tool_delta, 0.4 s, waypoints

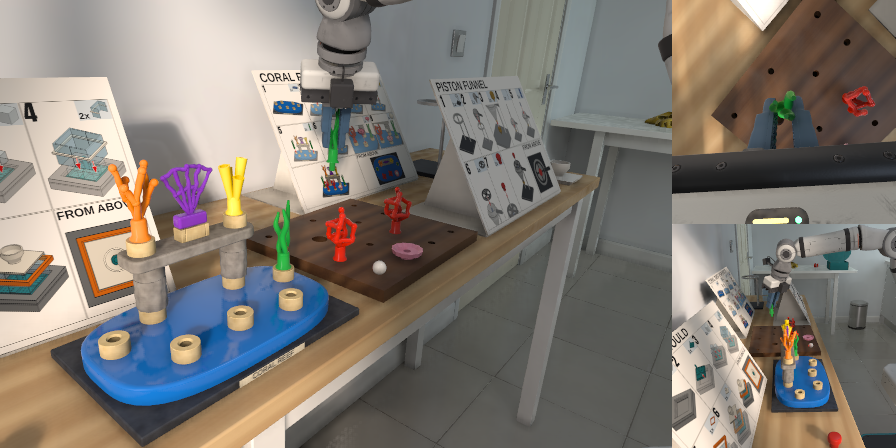R 1 135 774, -5 93 36, 99 1 12, 13. Base. Camera 1161, 1 34 94, 100 -4 0

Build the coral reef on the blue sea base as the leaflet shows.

R371500428500492501487 B500500500
